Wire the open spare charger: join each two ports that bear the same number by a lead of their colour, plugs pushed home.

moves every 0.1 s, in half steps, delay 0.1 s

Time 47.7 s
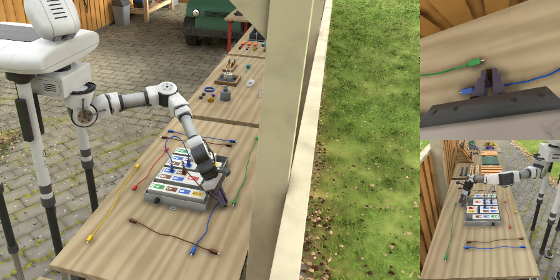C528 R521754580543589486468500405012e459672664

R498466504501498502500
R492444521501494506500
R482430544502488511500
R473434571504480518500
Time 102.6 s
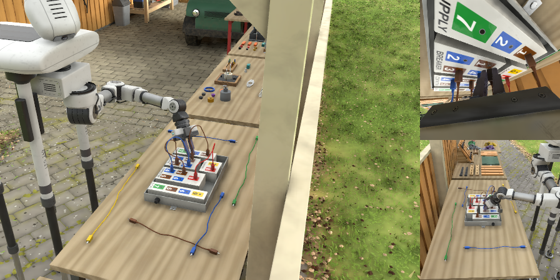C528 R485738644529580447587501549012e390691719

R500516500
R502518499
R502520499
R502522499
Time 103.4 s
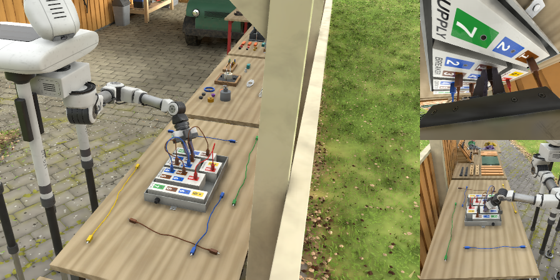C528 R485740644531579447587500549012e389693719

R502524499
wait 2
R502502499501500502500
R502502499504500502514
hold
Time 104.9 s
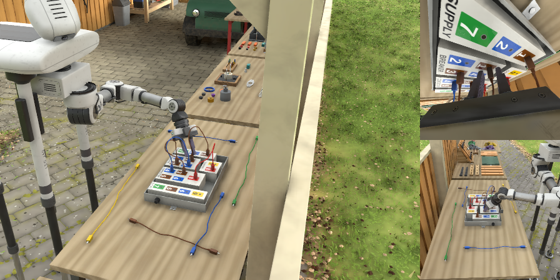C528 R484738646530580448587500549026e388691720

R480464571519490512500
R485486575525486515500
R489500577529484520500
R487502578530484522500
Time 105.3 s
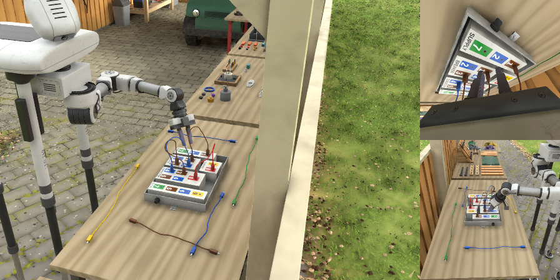C528 R480732661526589462583500556026e384679721

R487500578530484522500
R485500579530484522500
R485502579528484523500e518454491
R482504579526484524500
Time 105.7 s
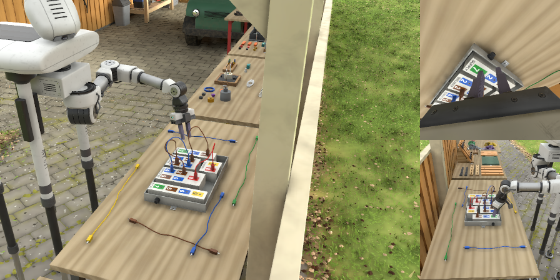C528 R477732677514598483576500565026e386666720

R483504580526484524500
R483502583527482526500
R482504581526482527500
R480506582524482528500
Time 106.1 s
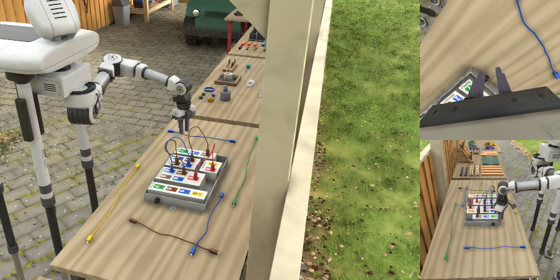C528 R474733693498600502568500573026e390658718

R481506580523482526500
R480504578523482526500
R478504572521482527500
R478504567520482530500
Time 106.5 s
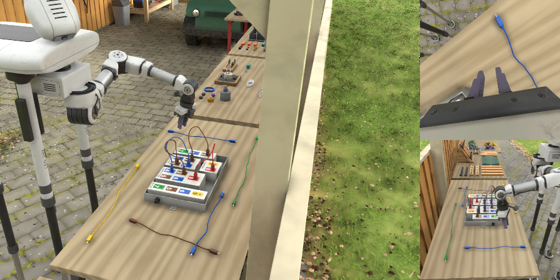C528 R469734709478596515558500581026e396654715

R476506561519480531500
R476504557518480529500
R474504553518480529500
R474502549516480530500
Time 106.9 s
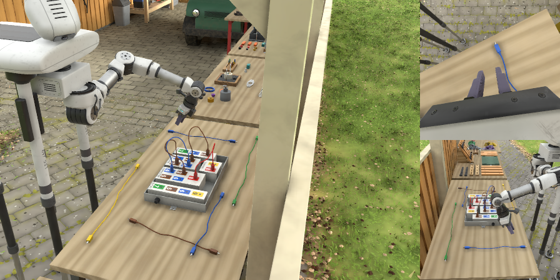C528 R465735721456587522547501588026e405654713

R473504544513478529500
R474504542513478529500
R473506540512478530500
R472514536510480531500e547526481
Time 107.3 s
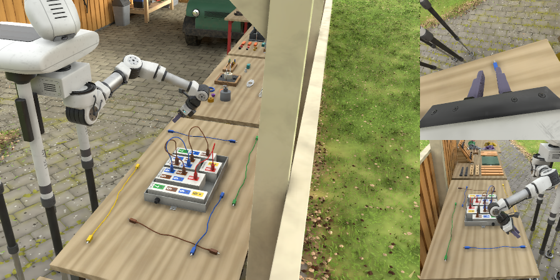C528 R459736730436573522533500595026e413657711

R472536531507484524500e537532487
R476556522505490516500
R480558512
R487544506
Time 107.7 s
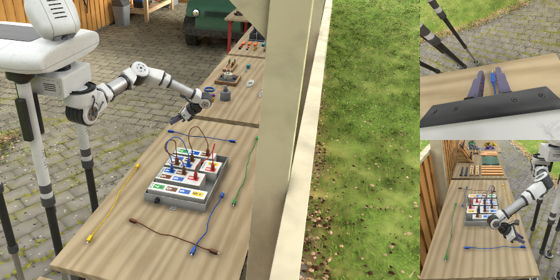C528 R454744736423562517523501597026e420665708

R494522501
R498510501
hold
hold
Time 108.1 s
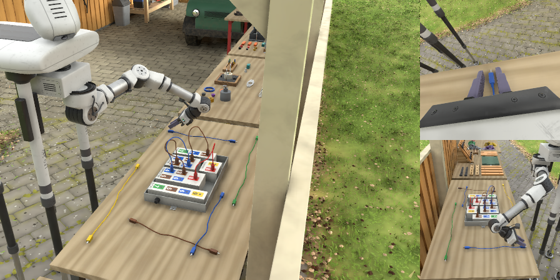C528 R452748736423562518523500597026e420668709

hold
R499512498501502502500
R499524498503506501500
R499534498502508499500
R498530501500508500500
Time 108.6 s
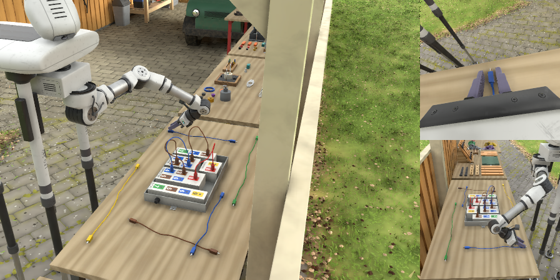C528 R452751736424561520525499597026e421669709

R498520501
R500508500
hold
R500500500500500500474
hold
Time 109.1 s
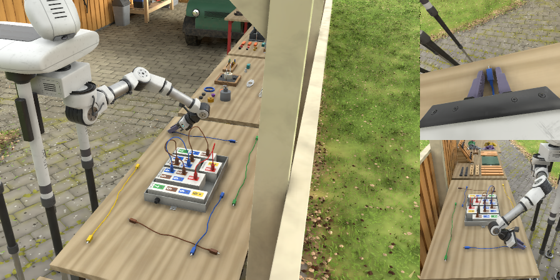C528 R452755736424561522528500596026e421671708

hold
hold
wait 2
R500496500
R500484500
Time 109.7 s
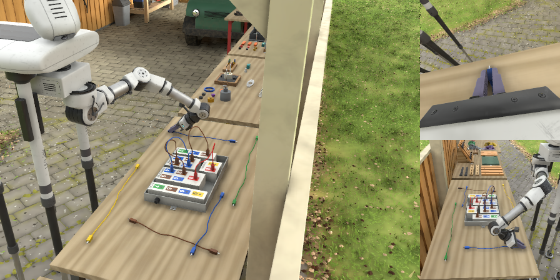C528 R452755736424561522528500596012e421671708

R501468497501502497500
R503448486498506492500
R509440473495512484500
R515454463491518477500
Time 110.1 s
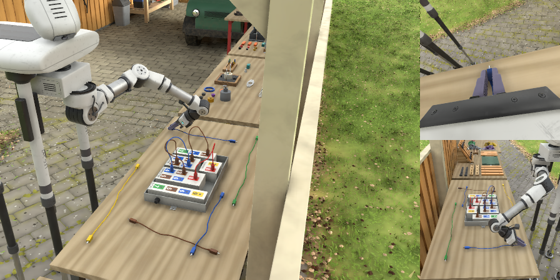C528 R452749735426563523530499596012e419666709

R517478455489522474500
R519492451486524473500
R521496450485524472500
R520494448485524472500
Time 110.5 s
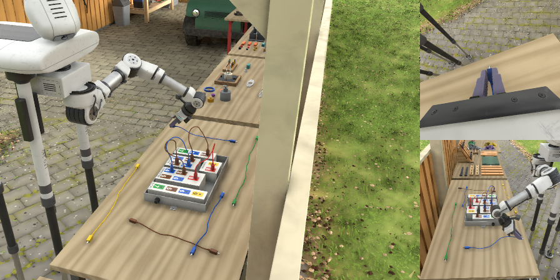C528 R456742727442576528543500590012e411655711

R519494446483524473500
R518492442482524474500
R519490439480524475500
R520488436480524475500e455496511
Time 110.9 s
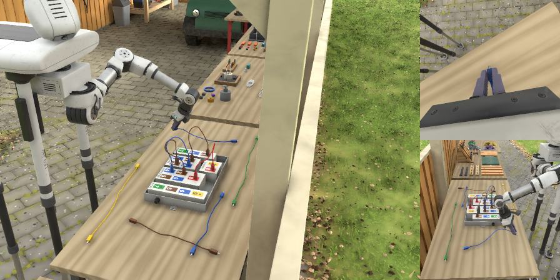C528 R460741716462589527558500582012e402649713

R520488434478524476500
R518488430477524477500
R519484427475524478500
R518484426475524478500
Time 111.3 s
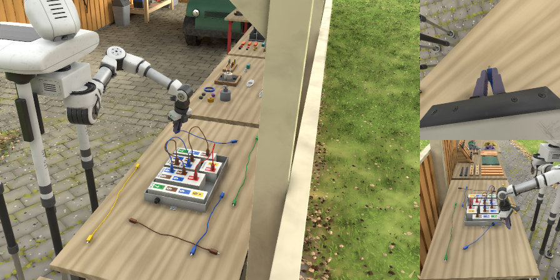C528 R464738702482597518570500571012e394649714

R519484423474524481500
R516486422474522481500
R514486423472522482500
R514486426470520481500
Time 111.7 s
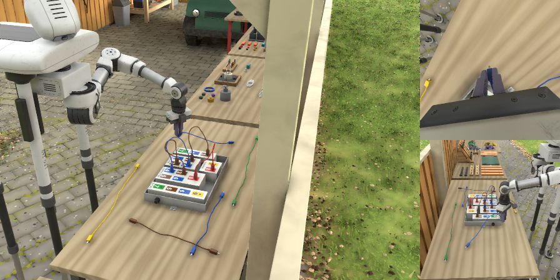C528 R467735687498600502581500559012e388651716

R513488429469520484500
R511490430469520484500
R509490431469520484500
R507490430467518485500e482562513
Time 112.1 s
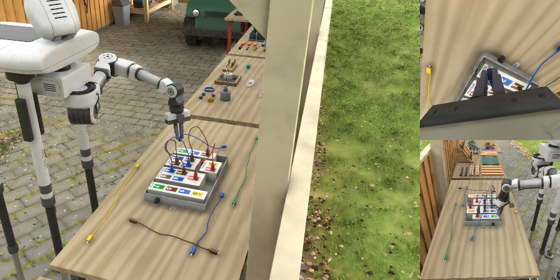C528 R470732672510598481589500546012e384659719

R506492433467518488500e488570512
R506494433467518488500
R507496435467518488500
R505506439468516489500
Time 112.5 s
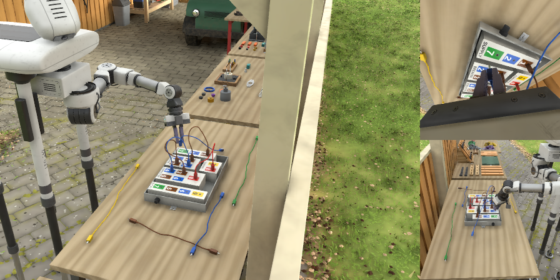C528 R472731659515590458594500535012e382672721

R504518449471514492500
R502530468484510496500
R502532487
R499522498
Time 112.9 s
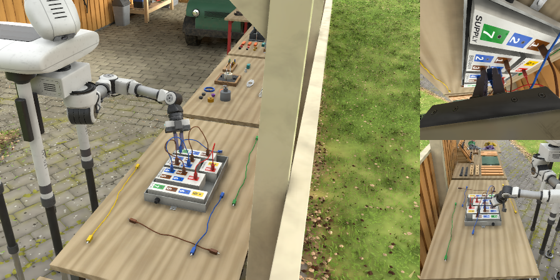C528 R472733648515579441597500525012e382685721

hold
hold
R500500500
hold
